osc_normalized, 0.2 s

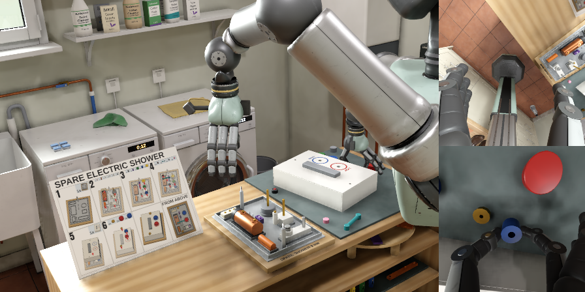R 181 -834 37, -3 1 -100, -97 25 3, 24, tips 0 -22 144, 23 98 132, 0 19 146, -23 98 132. L 484 -28 438, 0 0 -100, 0 -100 0, 126, tips 0 76 145, 23 -74 147, 0 -74 147, -23 -74 147. Base. Camera 232 1002 903, 24 -89 -38, -97 -23 -6

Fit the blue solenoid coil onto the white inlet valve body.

[-0.001, -0.004, 0.043, 0.000, 0.000, 0.000, 0.86, 0.000, 0.012, -0.005, 0.000, -0.023, 0.018, 0.000, -0.009, -0.006, 0.000, -0.021, 0.017, 0.000, 0.000, 0.000, 0.000, 0.000, 0.000, -1.00, 0.000, 0.000, 0.000, 0.000, 0.000, 0.000, 0.000, 0.000, 0.000, 0.000, 0.000, 0.000, 0.000, 0.000, 0.000]
